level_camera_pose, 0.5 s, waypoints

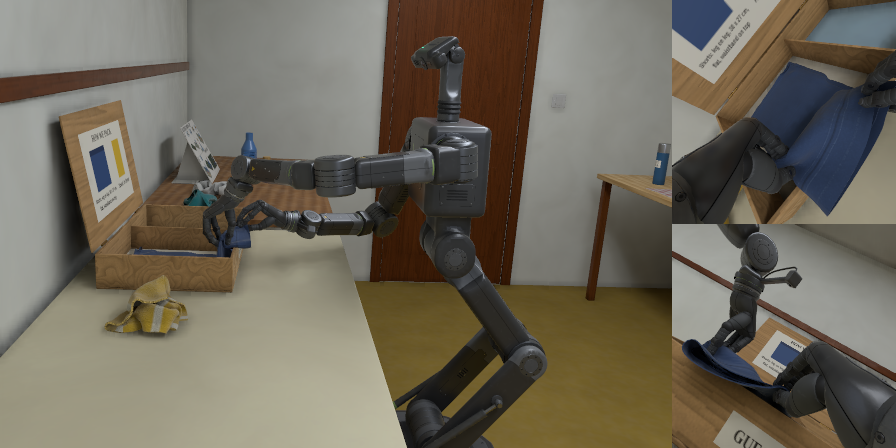R -255 500 1960, -83 41 -37, -37 -91 -17, 0, tips 14 33 125, 22 47 125, 3 48 126, -13 47 122, -28 49 109. L -288 512 1817, 14 99 -4, 96 -14 -24, 5, tips 15 -34 124, 21 -53 126, 4 -55 126, -12 -54 121, -28 -52 110. Base. Camera 1447, 1 24 97, 100 -5 0
R436625740417541463463409483000t500500500i500500500m500500500r500500500l500500500 L428628704514599496596486476005t500500500i500500500m500500500r500500500l500500500 B500500500

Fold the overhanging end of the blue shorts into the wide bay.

R436625740416540463463408484000t507543477i496477488m502487493r500501500l500501500 L428628704513599496596486476036t500513500i500481499m500483499r499482501l501477499
